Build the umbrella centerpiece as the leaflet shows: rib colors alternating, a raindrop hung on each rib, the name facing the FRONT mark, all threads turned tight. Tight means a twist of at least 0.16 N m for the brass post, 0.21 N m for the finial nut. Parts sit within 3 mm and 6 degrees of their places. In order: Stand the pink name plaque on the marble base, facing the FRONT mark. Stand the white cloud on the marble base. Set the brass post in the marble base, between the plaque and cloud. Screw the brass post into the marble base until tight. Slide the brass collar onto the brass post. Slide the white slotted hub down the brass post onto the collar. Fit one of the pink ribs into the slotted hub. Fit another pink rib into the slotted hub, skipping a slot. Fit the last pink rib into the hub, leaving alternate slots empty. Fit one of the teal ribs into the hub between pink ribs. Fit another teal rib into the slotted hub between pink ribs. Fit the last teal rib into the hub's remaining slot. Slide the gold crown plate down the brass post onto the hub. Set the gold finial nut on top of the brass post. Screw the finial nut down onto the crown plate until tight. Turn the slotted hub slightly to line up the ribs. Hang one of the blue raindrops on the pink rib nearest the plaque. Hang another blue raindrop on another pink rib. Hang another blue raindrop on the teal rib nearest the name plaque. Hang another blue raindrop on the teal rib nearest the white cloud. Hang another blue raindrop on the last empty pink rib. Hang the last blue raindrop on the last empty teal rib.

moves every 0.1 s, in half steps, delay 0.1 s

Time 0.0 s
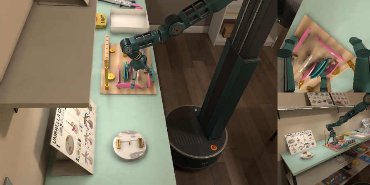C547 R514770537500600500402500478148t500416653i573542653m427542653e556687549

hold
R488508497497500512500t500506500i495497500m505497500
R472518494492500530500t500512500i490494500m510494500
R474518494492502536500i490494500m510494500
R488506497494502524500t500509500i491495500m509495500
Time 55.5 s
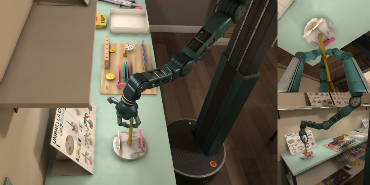C547 R506747434520598504589480542014t500485653i514508652m487508653e560695482

R502500502500600500500t500507496i492495495m508495495
R501500504500604500500t500515492i483490489m516491489
R502500502500604500500t500521488i477486484m522487483
R502500502502604500500t500520489i478487485m521488485
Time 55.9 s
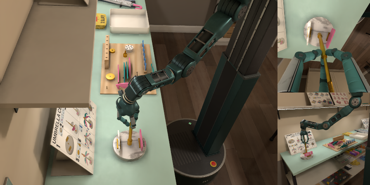C547 R506747434518598489595480477011t500485652i512507651m490506652e561695480

R504498503502604500500i479487486
R504498503500604500500t500519490i479487486m520488486
R504498501500604500500i479487486m520488486
R506498501500604498500
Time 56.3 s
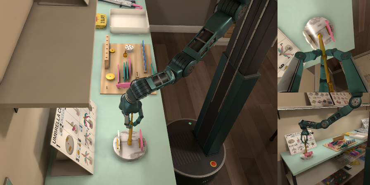C547 R506747434506598480555480419010t500486652i512507651m490506651e560691477

R506498501500604498500
R506498499500598500500i480487486m520488486
R504498501500564500500i480487486m520488486
R504498501i480486486m520488486
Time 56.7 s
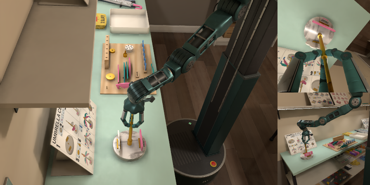C547 R506747434492598481490481402010t500486652i512507651m490506651e557683474

Ri480486486m520488486
Ri480486486m520487486
Rt500515493i484489490m515490490
Rt500505498i494496497m505497497
R502498498498492500500t500499500i501500500m499500500
R502498498498458500500t500499500
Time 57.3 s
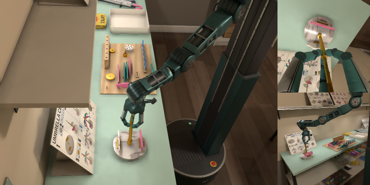C547 R506747435491598482485481403011t500485652i512507651m489506652e556681473

R500500500498420500500t500498500i502501500m499501500
R498500500500398500500t500498499m499501499
R496500499500394500500
R496500499500394500500
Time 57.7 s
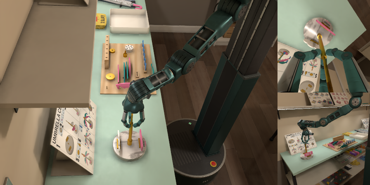C547 R506747434501598479528480406016t500483652i514508652m486508652e559687475

R494500499500394502500
R496500499500394502500
R496500499500396502500m498501500
R496500499498398500500t500500501i501501501m497501501
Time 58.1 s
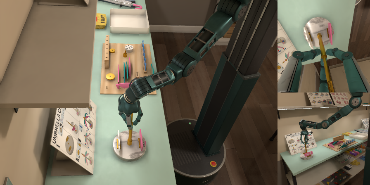C547 R506747434515598486585480451017t500482652i515508652m487508651e561693478

R498500500498396500500t500499501
R498500498500396500500m498501501
R501500496500402502500i501501500
R498500498498436502500
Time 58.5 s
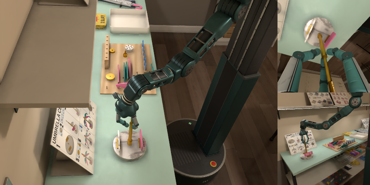C547 R506747434521598499596479520020t500481652i516509653m484509652e560695481

hold
R500500502500496500500
hold
Rt500503500i498499500m502499500
Rt500505500i496498500m504498500
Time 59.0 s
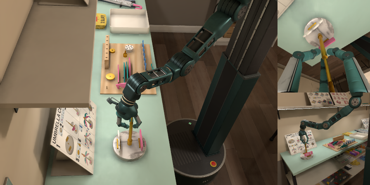C547 R505747434520598505586480546021t500481652i516509652m484509652e559695482

R500500500500502500500t500505500
Rt500505500i496498500m504498500
R500500500500508500500t500505500i500500499m504497500
R502500502500540500500t500506496i491495495m509495495
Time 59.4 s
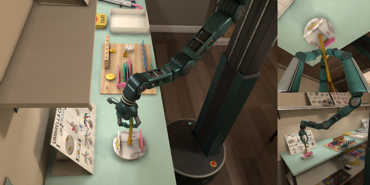C547 R505747434520598505587480545014t500486653i514508653m487508653e559695482

R502500502500578500500t500513492i482490489m517490489
R503500505500600500500t500513492i481489489m517490488
R501498504500604500500t500514493
R503498505500604500500t500515492i480488488m518490488
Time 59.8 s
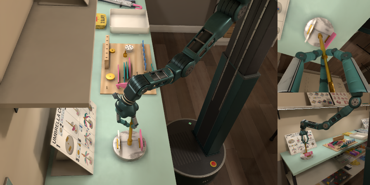C547 R506747434520598495598480503010t500487652i513507652m489506652e561695481

R504498503500604500500t500517491i478487486m520488486
R506498503500604500500t500518490i477487485m522488485
R506498501500604498500
R506498501500604498500
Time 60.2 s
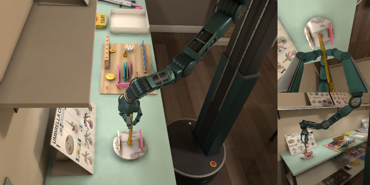C547 R506747435511598482575480437010t500487652i512507652m489506652e561693478

R506498499500604498500
R507498497500604500500
R507496497502598500500
R504496499500562500500
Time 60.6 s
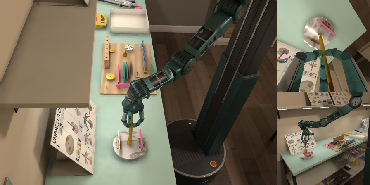C547 R506747435497598479512480403010t500487652i512507652m489506652e558686475

R502496498500524498500
R502496498
hold
Rt500513493i483490490m517490489
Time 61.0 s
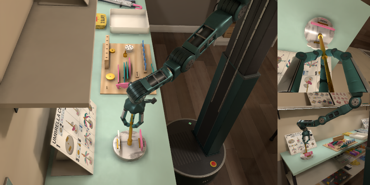C547 R506747435491598482485481403010t500487652i512507652m489506652e556681473

Rt500505498i494496497m506497497
R502498498498492500500t500499500i501500500m499500500
R500498498498458500500t500499500
R500498498498420500500t500498500i501501500m499501500
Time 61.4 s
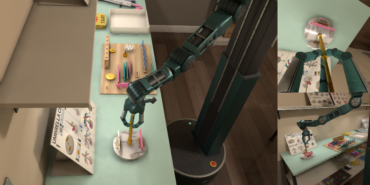C547 R506747435492598481489481403013t500486652i514508652m487507653e556681473

R498500498500398500500t500498499i502501499m499501499
R496500499500394502500t500498499i502501500m498501499
R496500499500394502500
R496500501500396500500
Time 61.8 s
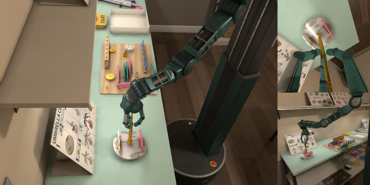C547 R506747434507598481554480418018t500482652i515509652m485508652e559689476

R496500499500396500500
R496500499498396500500
R498502500498396500500
R498500500500396502500t500499500i501501500m499501500
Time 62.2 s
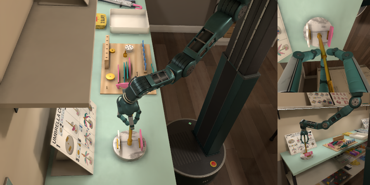C547 R506747434519598490595479475019t500482652i515509652m485509652e561694479

R498500498500396502500t500499501m499501501
R498500498500402500500
R498500498498438500500
R500500500498474500500
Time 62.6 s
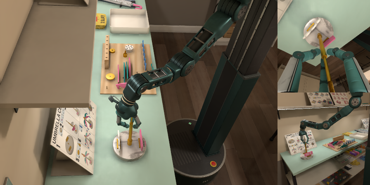C547 R506747434520598504589480542021t500481653i516509652m483510653e560695481

R502500500
hold
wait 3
R502500500
hold
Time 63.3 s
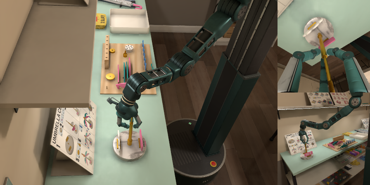C547 R506747434520598505586480546021t500481653i516509652m483510653e559695482

hold
hold
Rt500505500i497498501m505497500
hold
R500500500500502500500t500506500i496498501m505497500
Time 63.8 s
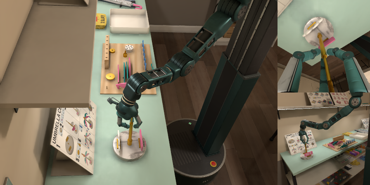C547 R506747434520598505586480546020t500482653i516509652m484509653e560695482

R500500500500508500500t500500499i495497500m505497500
R500500502500542500500i499499499m505497499
R502500502500578500500t500506498i494496497m505497497
R500502502502598500500t500514494i485491491m513492491
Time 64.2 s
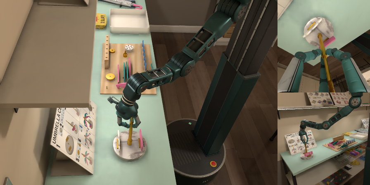C547 R506747434521598502591480536013t500484653i514508654m489507654e560695482

R499502504502602500500t500521490i478487485m520488485
R501500504502604500500t500522488i475485482m523487483
R501500504500604500500i476485483m522487484
R504500503500604500500m522487484
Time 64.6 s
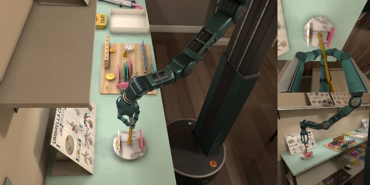C547 R506747434517598488593480468010t500486652i512507652m490506652e561694480

R504500503500604500500t500520489
R504500503502604500500
R504500501500604498500
R506500501500604498500
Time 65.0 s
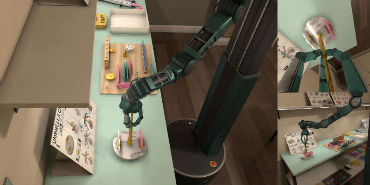C547 R506747434504598480547480414010t500486652i512507652m490506652e560689476

R506500501500598500500
R504500501500564500500
R504500501
R504500501500504498500
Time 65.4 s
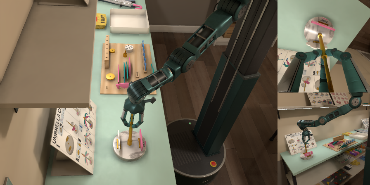C547 R506747435491598481487480403010t500486652i512507652m490506652e557682473

Ri477485483m522486484
Ri477485483m522486484
R502500500498498500500t500515493i482488489m517489489
Rt500505498i494496497m506496497
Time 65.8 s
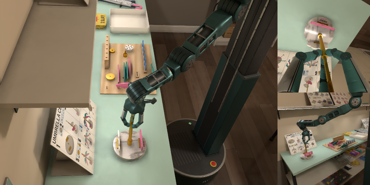C547 R506747435491598482484481403010t500486652i512507652m490506652e556680473

R502500500498490500500t500499500i501500500m499500500
R502500500498458500500t500499500
R500500500498420500500t500498499i501501499m499501499
R498500500500398500500t500498499i502501499m499501499
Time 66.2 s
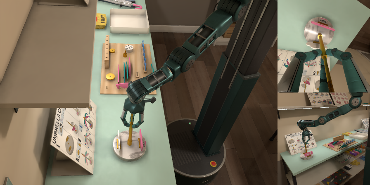C547 R506747435494598481495480402014t500484653i514508653m488507653e557682474

R496500497500394500500t500496500i503502500m498501499
R496500497500394502500t500497500
R494500499500392502500t500499500
R496500499500394502500m498501500
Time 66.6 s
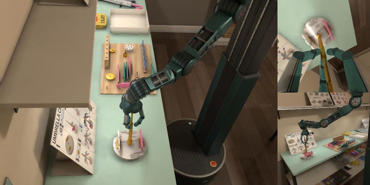C547 R506747434509598481560480423019t500481652i516509652m486508652e560690477

R496498499498396502500
R496500497498396500500
R496500497500396500500
R498500498500396500500
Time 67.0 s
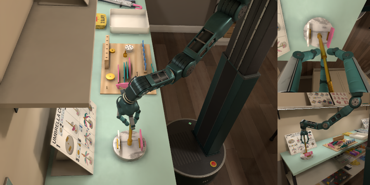C547 R506747434519598492597479484021t500481652i516509652m484509652e561694480

R498500498498402502500
R498500500498436502500
hold
R500500502500496500500
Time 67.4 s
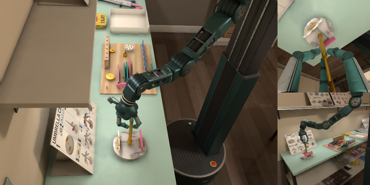C547 R505747434520598505587480544021t500481652i516509652m484509652e559695482

hold
hold
Rt500502500i498499500m502499500
Rt500504500i496498500m504498500
R502500500500502500500t500504500i496497500
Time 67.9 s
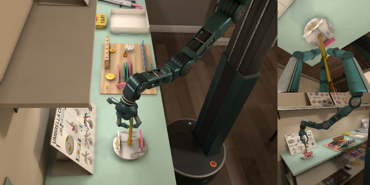C547 R505747434520598505587480546019t500482652i516509653m484509652e559695482

R502500500500508500500t500504500i495497500m504498500
R502500502500542500500t500504500i495497500m499500500
R502500502500578500500t500503499i495497497m504497498
R502500502500598500500t500510495i486492491m514492492
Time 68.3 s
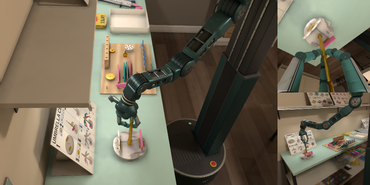C547 R505747435521598501594480529013t500485653i513507654m486508653e560695482

R504500503500602500500t500517490i479488484m522487485
R504500503500606500500t500518489i477487483m523487484
R504498501502606500500
R504498501502604500500m522487485
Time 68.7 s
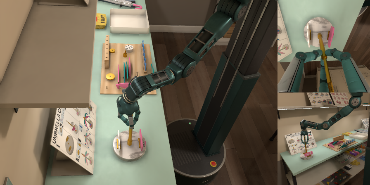C547 R506747435516598486589480459010t500487651i511507652m488507651e561695480

R504498501500604500500
R504498499500604500500i478487485
R504498499500604498500
R504498499500604498500
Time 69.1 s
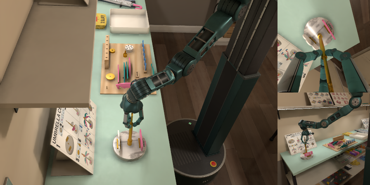C547 R506747435502598480539480410010t500487651i511507652m488507651e560690477

R504496499500598500500
R502496498500564500500
hold
hold
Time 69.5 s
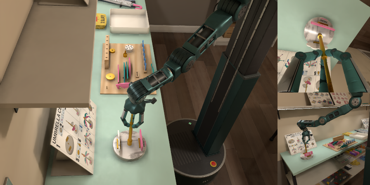C547 R506747435491598482485480403010t500487651i511507652m488507651e557682474

hold
Rt500509496i488493494m511493494
R500498498500492500500t500499500i499500500m501500500
R500498498500458500500i501500500m499500500
R498498500500422500500t500499499i501501499m499501499
